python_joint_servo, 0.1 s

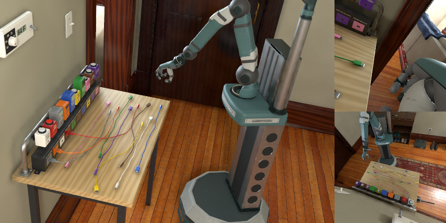R joints 34 12 138 -9 15, 438 -239 117, 12 12 -99, 70 -71 0, 15, tips 17 26 106, 18 68 108, 6 43 75. Torso joints 622. Base. Camera 896 1673 1216, -21 -81 -55, -98 18 11
arm.servo_j([0.585, 0.218, 2.404, -0.154, 0.258])
arm.gripper.move(0.015)
arm.move_thumb(0.017, 0.026, 0.106)
arm.move_index(0.018, 0.068, 0.108)
arm.move_middle(0.006, 0.043, 0.075)
torso.move(0.622)
base.move(0.000, 0.000, 0.000)

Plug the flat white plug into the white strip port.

arm.servo_j([0.508, 0.257, 2.401, -0.192, 0.259])
